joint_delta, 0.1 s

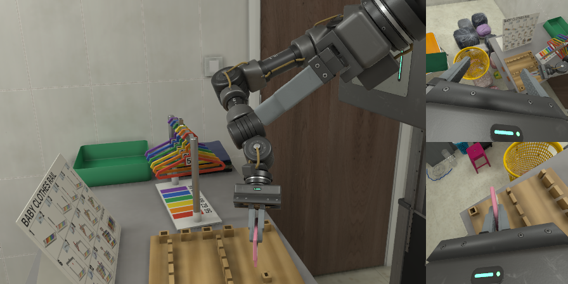R joints 69 13 -106 97 -23 -28 -95, 490 95 984, 28 64 -72, 92 -40 1, 7. L joints 95 70 -60 88 -77 17 -103, 592 451 1379, 59 -50 -64, -64 -77 0, 110. Torso joints 916. Base. Camera 784 865 1472, -24 -92 -30, -97 26 -3

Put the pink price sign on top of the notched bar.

R542547499550481542501493 L499500500503501499502500 T501 B500500500
